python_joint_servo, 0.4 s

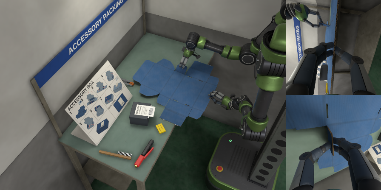R joints -7 15 86 -18 -91 -83, 604 -137 889, 19 39 -90, -9 92 38, 0, tips 0 -12 142, 12 2 145, -12 2 144. L joints -73 -20 88 -49 -53 85, 352 -34 824, 97 -24 -10, -9 1 -100, 0, tips 0 8 145, 12 -6 146, -12 -6 146. Torso joints 702. Base. Camera 114 1199 2259, 34 -55 -76, -88 -47 -5
right.servo_j([-0.128, 0.264, 1.494, -0.319, -1.585, -1.453])
right.gripper.move(0.000)
right.move_thumb(0.000, -0.012, 0.142)
right.move_index(0.012, 0.002, 0.145)
right.move_middle(-0.012, 0.002, 0.144)
left.servo_j([-1.276, -0.347, 1.534, -0.854, -0.921, 1.482])
left.gripper.move(0.000)
left.move_thumb(0.000, 0.008, 0.145)
left.move_index(0.012, -0.006, 0.146)
left.move_middle(-0.012, -0.006, 0.146)
torso.move(0.702)
base.move(0.000, 0.000, 0.000)

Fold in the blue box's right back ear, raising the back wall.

right.servo_j([-0.304, 0.180, 1.601, -0.538, -1.792, -1.165])
right.move_thumb(0.000, 0.002, 0.136)
right.move_index(0.012, -0.014, 0.136)
right.move_middle(-0.012, -0.012, 0.137)
left.servo_j([-1.204, -0.373, 1.667, -0.629, -0.959, 1.255])
left.move_thumb(0.000, -0.014, 0.133)
left.move_index(0.012, 0.007, 0.139)
left.move_middle(-0.012, 0.014, 0.135)
